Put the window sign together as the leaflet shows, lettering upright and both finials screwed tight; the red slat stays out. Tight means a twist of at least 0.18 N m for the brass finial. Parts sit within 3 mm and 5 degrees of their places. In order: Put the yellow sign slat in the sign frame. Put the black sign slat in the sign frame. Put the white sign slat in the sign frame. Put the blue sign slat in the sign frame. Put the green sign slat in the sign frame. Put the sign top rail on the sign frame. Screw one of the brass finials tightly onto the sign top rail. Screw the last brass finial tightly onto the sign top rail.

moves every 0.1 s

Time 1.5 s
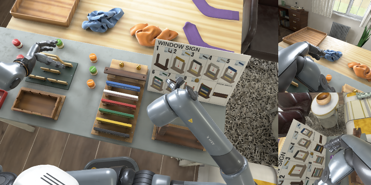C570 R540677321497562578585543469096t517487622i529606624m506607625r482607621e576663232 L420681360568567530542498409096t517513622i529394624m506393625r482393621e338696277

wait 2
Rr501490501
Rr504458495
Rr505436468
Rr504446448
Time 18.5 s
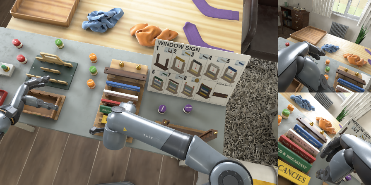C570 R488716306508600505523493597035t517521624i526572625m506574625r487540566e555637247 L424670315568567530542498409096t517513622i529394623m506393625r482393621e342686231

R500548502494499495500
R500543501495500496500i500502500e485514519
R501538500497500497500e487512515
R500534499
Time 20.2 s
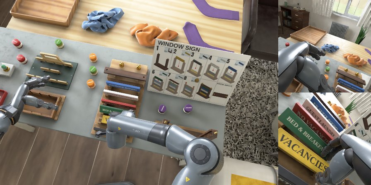C570 R488748305514599497523500597041t517518623i526576625m506576625r487540566e546650259 L424670315568567530542498409096t517513622i529394623m506393625r482393621e342686231

R500503499
R500501498
hold
R500499498
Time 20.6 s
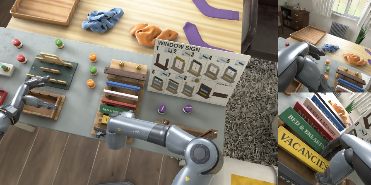C570 R488749305514599497522500597041t517518623i526576625m506576625r487540566e546650260 L424670315568567530542498409096t517513622i529394623m506393625r482393621e342686231

hold
hold
hold
R500501501
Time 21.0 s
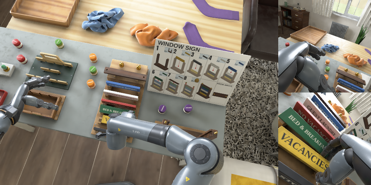C570 R488748305514599497523500597042t517518623i526576625m506576625r487540566e546650259 L424670315568567530542498409096t517513622i529394623m506393625r482393621e342686231

hold
R500502501
R500503501
R500503500
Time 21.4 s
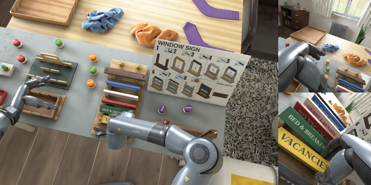C570 R488749305514599497523499597041t517518623i526575625m506576625r487540566e546651260 L424670315568567530542498409096t517513622i529394623m506393625r482393621e342686231

R500502499
R500501498i500502500
R500501498m500501500
hold
hold
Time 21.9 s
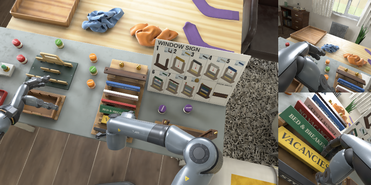C570 R488749304514599497523499597042t517518623i526576625m506576625r487540566e546651260 L424670315568567530542498409096t517513622i529394623m506393625r482393621e342686231

R500500499
R500500498
R500500497
R499500496
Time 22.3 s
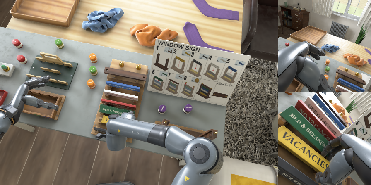C570 R488749303514599497523500597042t517518623i526577625m506577625r487540566e546651260 L424670315568567530542498409096t517513622i529394623m506393625r482393621e342686231

R499500495
R499500496
Ri500499500
hold
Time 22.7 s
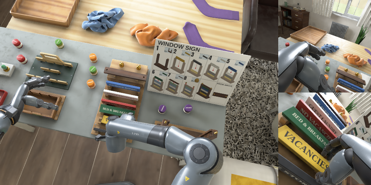C570 R487749302514599497523500597042t517518623i526577625m506577625r487540566e546651260 L424670315568567530542498409096t517513622i529394623m506393625r482393621e342686231

R500497501
R499494502
R495495503499501500500
R491498503498502500500
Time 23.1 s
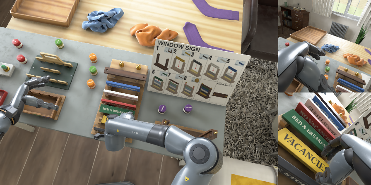C570 R486748303514599496523501597042t517518623i526576625m506577625r487540566e546650260 L424670315568567530542498409096t517513622i529394623m506393625r482393621e342686231

R484500505497504501500
R479501507497505501500
R481501506497504501500
R486500504498503501500
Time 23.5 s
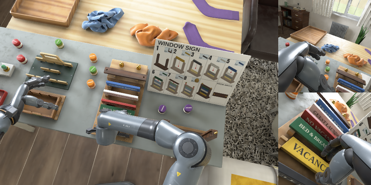C570 R478748305512599491529505595042t517518623i526576625m506577625r487540566e539652264 L424670315568567530542498409096t517513622i529394623m506393625r482393621e342686231

R493500502
hold
hold
hold
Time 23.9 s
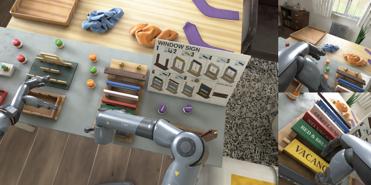C570 R477748306512599491530506595042t517518623i526576625m506577625r487540566e538653265 L424670315568567530542498409096t517513622i529394623m506393625r482393621e342686231

R502494499t500497500i500503500m500502500
R506489498500501501500t500496500i500504500m500503500
R520490494503504504500m500503500
R534494490506507507500
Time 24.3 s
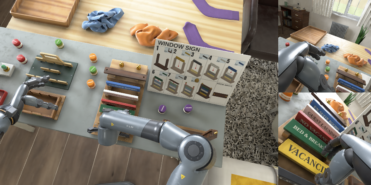C570 R481745305509599492532505595048t517515623i526579625m506579625r487540566e542651262 L423670315568567530542498409096t517513622i529394623m506393625r482393621e342686231

R541498487507509509500
R540500487507509509500
R528504490505506506500
R513507495502503502500
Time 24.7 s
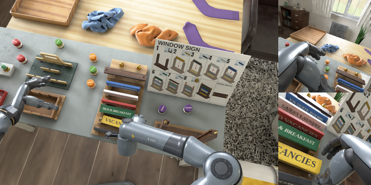C570 R497745300496600502543500590049t516514623i527580625m506580625r487540566e557649250 L424670314568567530542498409096t517513622i529394623m506393625r482393621e342686232

R504506499
hold
R500500500500500500500
hold
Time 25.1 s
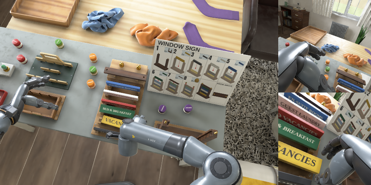C570 R497746300496600502544500590049t516514623i527580625m506580625r487540566e558650250 L424670315568567530542498409096t517513622i529394623m506393625r482393621e342686231

hold
hold
R499505501e496499504
R499509501501501500500
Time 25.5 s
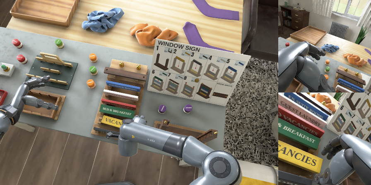C570 R497748300497600502544500590049t516514623i527580625m506580625r487540566e557650250 L424670315568567530542498409096t517513622i529394623m506393625r482393621e342686231

R499510500
R500509499
R500505500
R500502500
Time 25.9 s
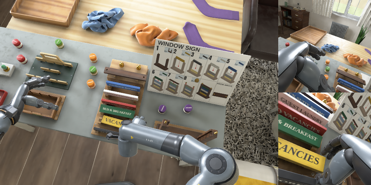C570 R497751300497600503544499590049t516514623i527580625m506580625r487540566e556651252 L424670315568567530542498409096t517513622i529394623m506393625r482393621e342686231

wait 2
Rt500504500i500497500m500497500
Rt500506500i500495500m500495500
Rm500494500
Rt500504500i500495500m500494500
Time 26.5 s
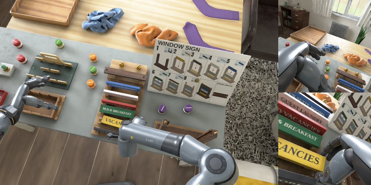C570 R497751300496600503544499590040t517519623i526575625m506575625r487540566e556651252 L424670315568567530542498409096t517513622i529394623m506393625r482393621e342686231

Rt500503500i500495500m500495500
Rt500503500i500495500
Rt501500500i500499500m500499500
Rt501505499i500498499m500498499r500500499
Rt501510498i500496499m500496498r500500497
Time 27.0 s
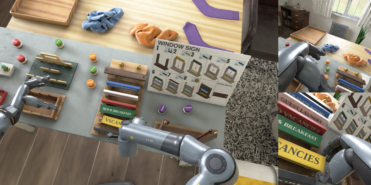C570 R497751300496600503544499590036t517520623i526573625m506571625r487540566e556651252 L424670315568567530542498409096t517513622i529394623m506393625r482393621e342686231

Rt501513498i500494499m500495498
R501500500t501511498r500500497
R505500499499499499500t501510498i499491498m500496499r500500497
R511499497499498498500t501510498i499489498m500497500
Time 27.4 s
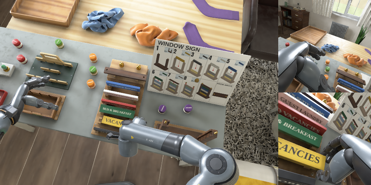C570 R497751300497600502544499590030t516524623i526574625m506566623r487540562e556651252 L424670315568567530542498409096t517513622i529394623m506393625r482393621e342686231

R516499496499497498500r500500497
R518500496499497498500r500500497
R517501497499497497500
R515502498499496496500t502509499i499491499r500501498
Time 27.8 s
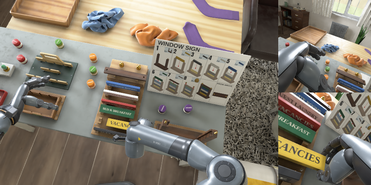C570 R504751298500600501541499591029t516523623i526574625m506563623r487540559e560650247 L424670315568567530542498409096t517513622i529394623m506393625r482393621e342686231

R513503498498497497500t502508499i499492499m500501500r500501498
R511503498498498497500t502507499
R507501499t502505499i499493499m500502501r500501499
Rt502503500i499494499m500503501r500502500
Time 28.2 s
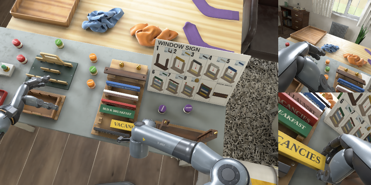C570 R509752298505600499537500593030t516523623i526574625m506564623r487541557e562649245 L424670315568567530542498409096t517513622i529394623m506393625r482393621e342686231

Rt501503500r500501501
Ri500495499
Rt501503499i500497499
Rt500501500i500499500
Rt500500499i500501500r500500499
Rt500499500i500502500m500501500
Rt500498500i500502500m500502500
